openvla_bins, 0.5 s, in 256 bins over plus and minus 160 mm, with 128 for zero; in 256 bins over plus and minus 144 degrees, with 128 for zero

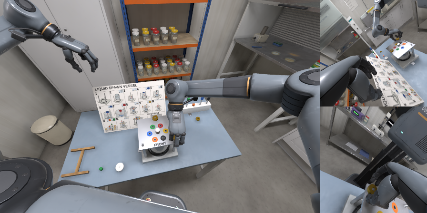R 79 140 512, -1 72 70, -1 70 -72, 34, tips 17 22 123, 26 72 125, 6 72 125, -13 40 67. L -330 -169 502, 0 67 74, -99 12 -10, 40, tips 16 -18 123, 26 -75 125, 6 -75 125, -13 -40 67. Base. Head 10 48. Camera 671, 0 -67 -74

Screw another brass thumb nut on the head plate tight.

127 128 128 128 128 128 50 128 131 127 127 121 128 128 123 128 128 128 128 128 128 128 128 128 128 107 128 128 128 128 128 128 128 128 128 128 128 128 128 128 128 128 128
